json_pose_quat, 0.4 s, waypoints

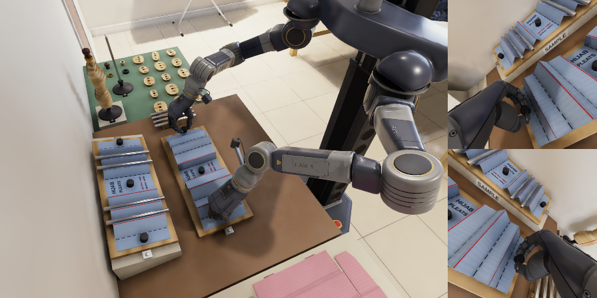R 543 -190 53, -9 0 -100, 100 -1 -9, 14, tips 15 32 124, 24 60 125, 6 61 125, -10 43 56, -22 42 51. L 543 194 53, -9 0 -100, -100 0 9, 14, tips 15 -32 124, 24 -61 125, 5 -60 125, -10 -43 56, -22 -42 51. Base. Camera 706 585 790, -26 -62 -74, -92 39 -1
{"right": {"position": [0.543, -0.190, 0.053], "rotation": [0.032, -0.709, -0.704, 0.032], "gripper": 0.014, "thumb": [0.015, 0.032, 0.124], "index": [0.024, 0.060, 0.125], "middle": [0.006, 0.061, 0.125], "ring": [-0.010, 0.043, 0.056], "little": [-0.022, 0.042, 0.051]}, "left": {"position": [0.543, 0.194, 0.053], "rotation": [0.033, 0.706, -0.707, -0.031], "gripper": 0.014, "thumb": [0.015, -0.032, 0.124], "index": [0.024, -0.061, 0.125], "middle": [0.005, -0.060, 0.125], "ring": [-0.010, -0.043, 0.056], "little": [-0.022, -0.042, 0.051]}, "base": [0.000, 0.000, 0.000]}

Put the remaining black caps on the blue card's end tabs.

{"right": {"position": [0.545, -0.188, 0.039], "gripper": 0.000, "thumb": [0.016, 0.048, 0.119], "index": [0.022, 0.053, 0.122], "middle": [0.006, 0.053, 0.122], "ring": [-0.010, 0.044, 0.055], "little": [-0.021, 0.042, 0.051]}, "left": {"position": [0.547, 0.195, 0.038], "gripper": 0.000, "thumb": [0.017, -0.048, 0.119], "index": [0.022, -0.052, 0.122], "middle": [0.006, -0.053, 0.122], "ring": [-0.011, -0.042, 0.057]}}
